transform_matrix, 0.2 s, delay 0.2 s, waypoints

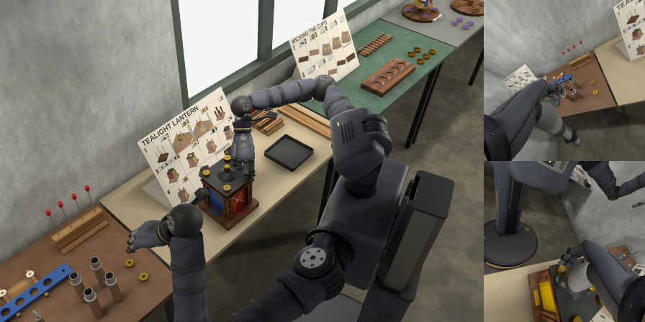R 433 -140 190, 0 1 -100, -50 87 1, 17, tips 15 30 124, 24 62 125, 7 62 125, -10 42 56, -22 42 51. L 443 343 347, 0 0 -100, -100 0 0, 96, tips 15 12 123, 21 -106 124, 4 -106 125, -13 -107 122, -28 -104 102. Base. Camera -26 826 1287, 32 -64 -70, -90 -45 0
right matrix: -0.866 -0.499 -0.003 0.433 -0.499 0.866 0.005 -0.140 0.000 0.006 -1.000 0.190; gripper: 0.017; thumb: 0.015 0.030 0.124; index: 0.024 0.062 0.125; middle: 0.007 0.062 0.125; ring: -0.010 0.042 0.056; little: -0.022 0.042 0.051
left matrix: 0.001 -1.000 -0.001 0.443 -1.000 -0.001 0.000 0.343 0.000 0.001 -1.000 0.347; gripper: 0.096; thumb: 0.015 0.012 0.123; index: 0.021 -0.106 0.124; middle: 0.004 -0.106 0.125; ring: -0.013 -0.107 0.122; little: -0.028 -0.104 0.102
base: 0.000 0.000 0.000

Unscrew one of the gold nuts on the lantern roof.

right matrix: -0.907 -0.421 -0.003 0.433 -0.421 0.907 0.005 -0.139 0.001 0.006 -1.000 0.190; gripper: 0.018; thumb: 0.015 0.029 0.124; index: 0.024 0.064 0.125; middle: 0.007 0.063 0.125; ring: -0.010 0.042 0.057; little: -0.021 0.040 0.052
left matrix: 0.001 -1.000 -0.001 0.443 -1.000 -0.001 -0.001 0.343 0.001 0.001 -1.000 0.347
